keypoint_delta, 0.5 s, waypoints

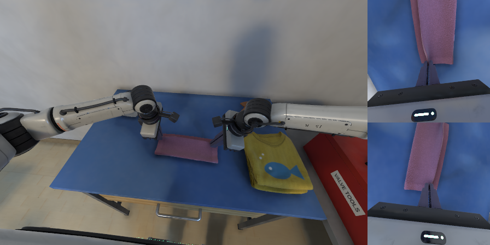R 127 500 321, -25 94 24, 9 -22 97, 3. L -106 501 361, 2 98 22, -10 22 -97, 4. Base. Head 6 49. Camera 1315, 0 75 66, 100 0 0

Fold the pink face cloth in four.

R497503468506481568505473555 L495504466508480569507472556 B500500500 E499500
